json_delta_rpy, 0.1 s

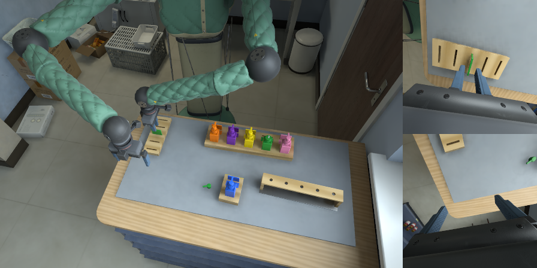R 833 -221 230, 0 0 -100, 20 98 0, 110. L 572 -193 92, 0 0 -100, 98 -19 0, 24. Base. Camera 1351 107 1159, -56 -6 -82, -3 100 -5

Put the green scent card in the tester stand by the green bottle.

{"left": {"position": {"x": 0.2, "y": 0.3, "z": -3.3}, "rotation": {"roll": 0.0, "pitch": 0.0, "yaw": -0.3}}}
